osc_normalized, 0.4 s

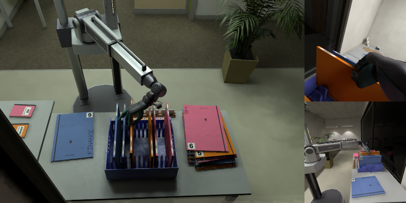R 829 169 287, 36 -22 -91, -4 -97 22, 3, tips 19 52 115, 22 73 124, 3 66 125, -16 126 108, -31 101 99. Base. Camera 1576 56 1359, -63 18 -76, 23 97 3

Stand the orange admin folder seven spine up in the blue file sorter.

[-0.024, 0.005, -0.239, 0.000, 0.000, 0.000, 1.00, 0.000, 0.000, 0.000, 0.000, 0.000, 0.000, 0.000, 0.000, 0.000, 0.000, 0.000, 0.000, 0.000, 0.000, 0.000, 0.000, 0.000, 0.000]
